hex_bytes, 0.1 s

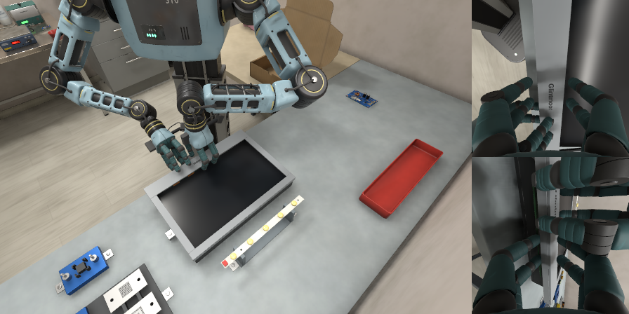R -185 588 460, 58 42 -70, 27 -91 -32, 22, tips 19 -21 131, 19 18 130, -19 18 130, -19 -21 131. L -124 580 492, -1 100 0, 64 1 -77, 52, tips 19 34 131, 19 -34 131, -19 -34 131, -19 34 131. Base. Camera 645, -3 76 64, 100 3 0

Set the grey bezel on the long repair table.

800800800800800800CAB8008008008008008008008008008008008007F4808813800800800A2C8007BE7F48008647F48008647F480079B7F4800800800
